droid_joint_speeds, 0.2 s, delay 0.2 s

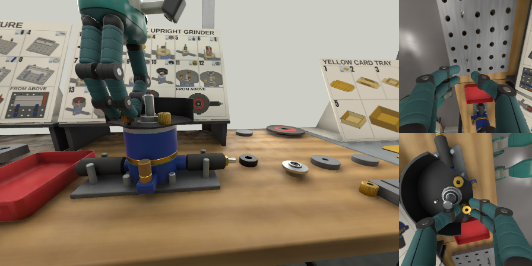R joints 122 32 -70 98 102 -94 -74, 404 68 128, -4 1 -100, -98 21 4, 14, tips 0 -16 145, 12 14 146, -12 16 147. L joints 114 118 -74 113 -69 99 14, 372 453 195, 0 0 -100, 98 -17 0, 19, tips 0 19 145, 12 -18 146, -12 -18 147. Torso joints 395. Base. Head -6 16. Camera 190 -10 148, 96 -10 -27, -11 -99 0

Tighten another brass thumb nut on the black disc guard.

[0.00, 0.00, 0.01, 0.00, 0.01, -0.01, 0.00, 0.87, 0.000, 0.010, -0.004, 0.000, 0.011, 0.000, 0.000, 0.000, 0.000, 0.00, 0.00, 0.00, 0.00, 0.00, 0.00, 0.00, 0.85, 0.000, 0.000, 0.000, 0.000, 0.000, 0.000, 0.000, 0.000, 0.000, 0.000, 0.000, 0.000, 0.00, 0.00, 0.00]
